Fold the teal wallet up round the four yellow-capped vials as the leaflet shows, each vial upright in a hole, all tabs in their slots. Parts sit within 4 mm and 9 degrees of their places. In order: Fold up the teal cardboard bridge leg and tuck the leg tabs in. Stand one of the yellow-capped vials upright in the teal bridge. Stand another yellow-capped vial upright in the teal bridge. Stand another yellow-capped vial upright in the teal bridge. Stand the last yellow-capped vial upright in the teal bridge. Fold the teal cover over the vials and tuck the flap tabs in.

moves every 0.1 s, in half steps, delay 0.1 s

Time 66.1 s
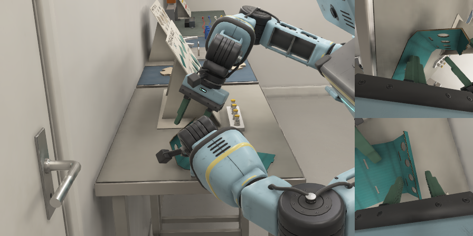C520 R500610532459591501415461536048e552555603 L508622514504561579503421561000e544600404

R510522495494502468500e489512488 L527484487
R510522495494502468508 L552494477
R514522493492500466500 L565500472
R517522493492500466508 L561502473
R517524493493500465500 L540512485
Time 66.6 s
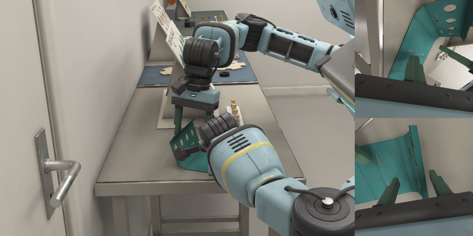C520 R503616531489599495408492538072e549560600 L520620509504562579503421561000e548598397

R517524493493500465504 L515520495e508504491
R518520492492500466500 L502524501e503506497
R519516493494500468504 L499524502e502512501
R521514492494498468500 L500522500e502510501
R518512492494498471500 L500522500e501506498
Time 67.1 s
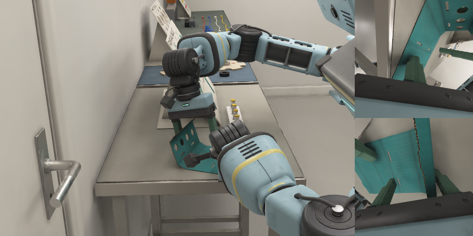C520 R509621529521597489410523538082e545567596 L523623508503561580504420560000e550599394

R517510493
R518504492501500498500
R517496493503500505500
R515494492503500505500
R515496492503500505500
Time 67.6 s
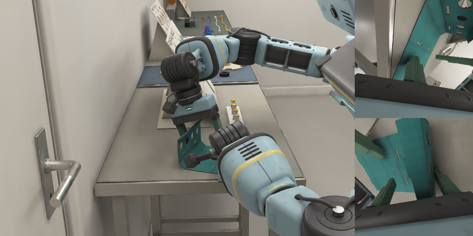C520 R513621527528595489412530537083e544569595 L523623508503560580504420560000e551600393

R514498493502498504500
R512500495500498500500
R510500495497500492500
R505496497490500478500
R500492500487500467500
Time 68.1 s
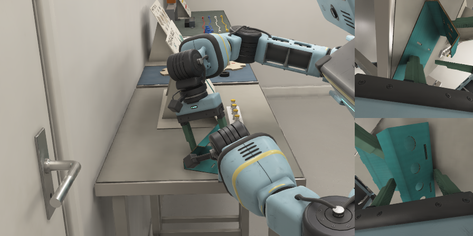C520 R515620526528595488412530537083e544568596 L523623508503560580504420560000e551600393

R497490500485498463500
R497490500483498461500
R496492502483500461500
R494492500485500466500
R497496500490500478500
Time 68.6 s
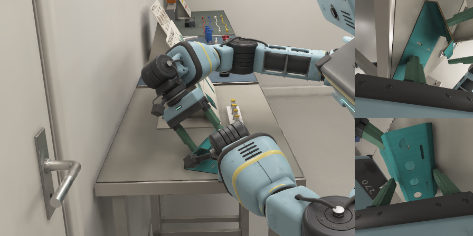C520 R514617527557579476428561531082e541575591 L523623508503560580504420560000e551600393

hold
hold
R501502498500498497491
hold
hold
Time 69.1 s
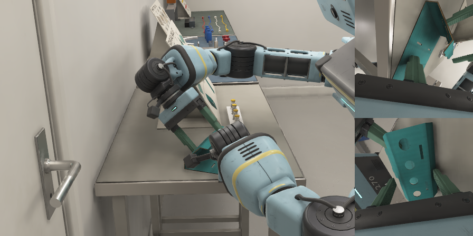C520 R513616527561575474431567529082e540578588 L523623508503560580504420560000e551600393

hold
hold
hold
R503512497505502512500e505486515
R503520497510502525500e510478525
R504518495513502530500e510478525
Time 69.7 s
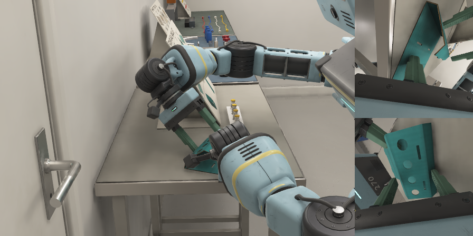C520 R513617527559577475429564531074e541577589 L523623508503560580504420560000e550600393

R504516495513500530500e511472521
R505516497513500530500e510472516
R505512497513500527500
R503510497510500519500
R501508498505500512493
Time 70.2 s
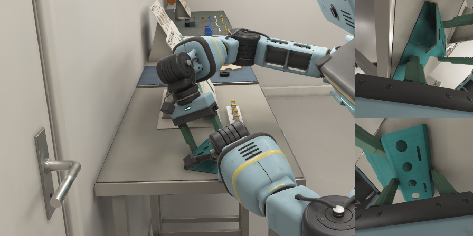C520 R514621526534593486415537537074e544569594 L523623508503560580504420560000e551599393

R498508499505500512500
R497510500507500514490
R497508500507500514500
R497508500505500512490
R497506500504500511500
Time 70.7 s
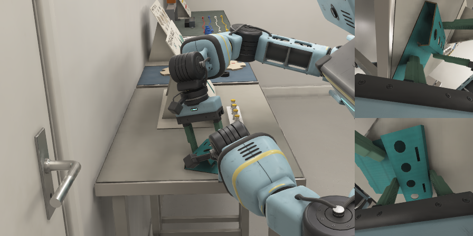C520 R514622526521597491411522539066e545566595 L523623508503560580504420560000e551600393

R501504498502498507500
hold
hold
R501506498505500510500
R500508500510500522500
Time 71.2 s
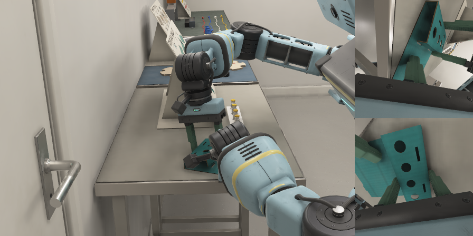C520 R513623527514599494410515540062e545565596 L523623508503560580504420560000e551600393

R500508500510500519500
R500506500505500510500
R503506500502500504500
hold
R503504500502500501500
